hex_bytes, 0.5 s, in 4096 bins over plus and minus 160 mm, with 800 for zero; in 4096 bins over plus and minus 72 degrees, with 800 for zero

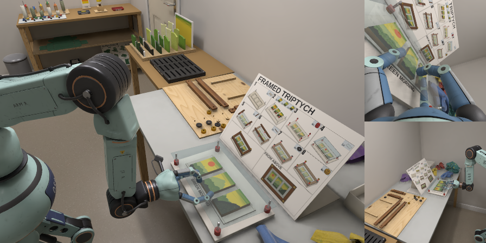R 58 596 534, 92 4 39, 34 -58 -75, 68, tips 0 -51 145, -14 -5 128, -54 26 146. Base. Camera 1478, 0 59 81, 100 1 0

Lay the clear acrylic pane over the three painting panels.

7A87C38068047FB8018BB800800800800800800800800800800800800
